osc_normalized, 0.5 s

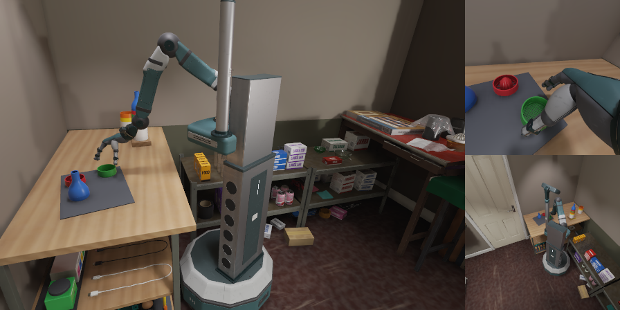R 379 464 878, -16 48 -87, 95 31 0, 96, tips 15 -10 123, 21 101 126, 4 103 125. Base. Camera -735 936 1403, 57 -72 -40, -76 -64 6

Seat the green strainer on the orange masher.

[0.008, 0.000, -0.196, 0.000, 0.000, 0.000, -0.76, 0.000, 0.074, 0.012, 0.000, -0.028, 0.002, 0.000, -0.019, 0.000, 0.000, 0.000, 0.000]
